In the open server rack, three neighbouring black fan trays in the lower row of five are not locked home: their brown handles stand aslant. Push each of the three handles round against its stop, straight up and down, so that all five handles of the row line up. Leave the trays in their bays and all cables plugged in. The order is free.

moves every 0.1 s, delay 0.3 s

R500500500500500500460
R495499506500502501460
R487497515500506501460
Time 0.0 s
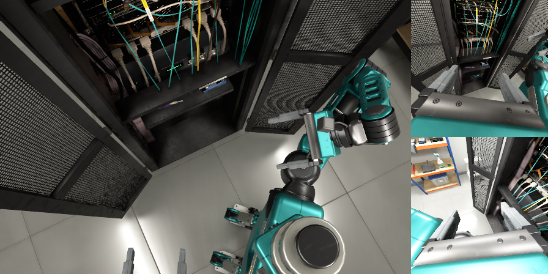C575 R539687295420559497483482597094e606706344 L474682238502540592600502497094e451721154

R477497526499511502460
R469497535499515504460
R466500540499517504460
R465503541499517504460
R466506540500517504460
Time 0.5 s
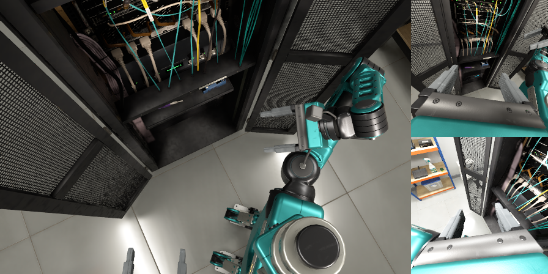C575 R532685304418557506496483598065e604705345 L474682238502540592600502497094e451721154

R466509540500517504460e496499503
R467511539499517505466e498496500
R468513539499518505500
R468515539500518504500
R468517538500517504500
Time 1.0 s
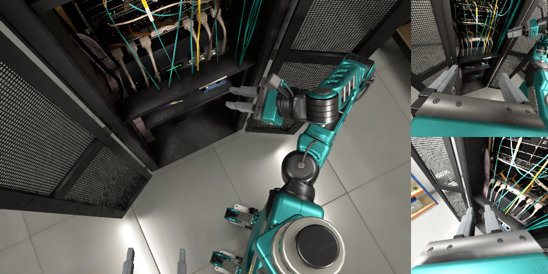C575 R513689326421552531528486595020e600705349 L474682238502540592600502497094e451721154

R473516532499514504500
R481512523500511503500e472512514
R486509518500509503500e476513511
R487510517499508502500e494492500
R486512519499509502500e509468491
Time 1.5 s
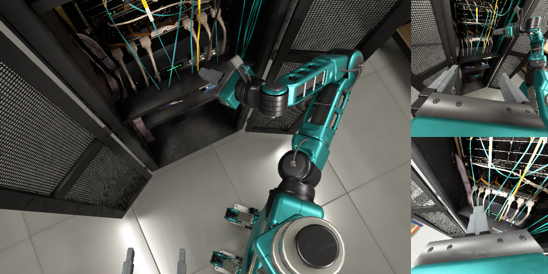C575 R497697346430547553556490582000e591703353 L474682238502540592600502497094e451721154

R481516525500512503500e506450486
R476521531500515504500e492444486
R473524533499516504500e473453491
R474525532499515504500e463468497
R479524527499513503500
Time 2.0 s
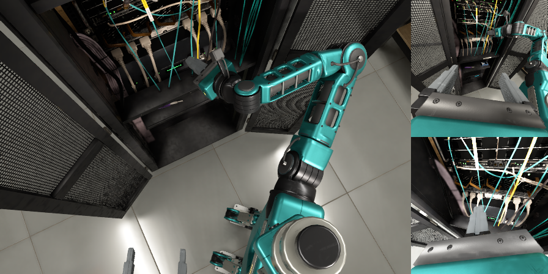C575 R488704358440545566572493569000e588693352 L475682238502540592600502497094e451721154

R484520523499511503500
R489515517499509503500
R492510511500506502500
R496506507500503501500
R498503504500502500500
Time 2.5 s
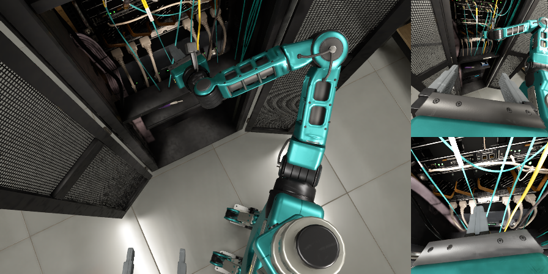C575 R476717373456543579587499549000e570676350 L474682238502540592600502497094e451721154

hold
hold
hold
R501500500
R500501502
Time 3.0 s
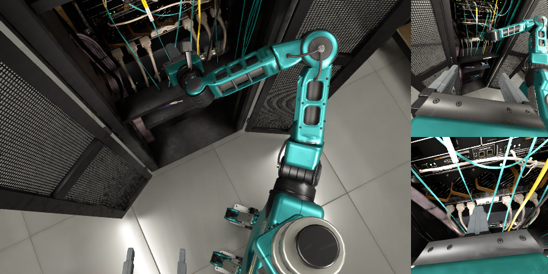C575 R474719376460542581589500545000e564675349 L474682238502540592600502497094e451721154

R497504511
R494508521
R489512528
R486514529
R486513526
R489510521
